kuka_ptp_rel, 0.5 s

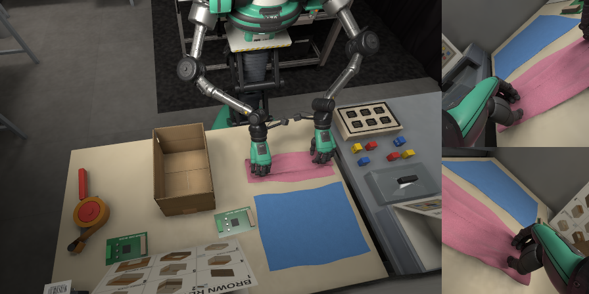R joints 44 27 -54 85 18 -64 49, 580 -113 816, 3 0 -100, 100 0 3, 24, tips 15 28 124, 21 68 125, 4 66 125, -12 63 122, -28 65 110. L joints 54 34 -72 88 23 -60 62, 570 112 816, 5 0 -100, -100 0 -5, 19, tips 15 -30 124, 21 -64 126, 5 -64 125, -12 -64 122, -28 -66 109. Torso joints 298. Base. Camera 983 -354 1711, -50 9 -86, 17 99 0

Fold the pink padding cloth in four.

R: PTP_REL {A1 -0.04, A2 0.05, A3 0.01, A4 0.12, A5 -0.03, A6 -0.03, A7 0.05}
R: GRIP(0.0)
R: SET_thumb({thumb_x 0.1, thumb_y 5.8, thumb_z -1.1})
R: SET_index({index_x -0.5, index_y -3.9, index_z -0.8})
R: SET_middle({middle_x -0.2, middle_y -4.4, middle_z -0.1})
R: SET_ring({ring_x 0.0, ring_y -2.9, ring_z 0.0})
R: SET_little({little_x -0.1, little_y -2.9, little_z 0.0})
L: PTP_REL {A1 -0.02, A2 0.05, A3 0.00, A4 0.11, A5 -0.04, A6 -0.04, A7 0.05}
L: GRIP(20.9)
L: SET_thumb({thumb_x 0.5, thumb_y 1.0, thumb_z -0.5})
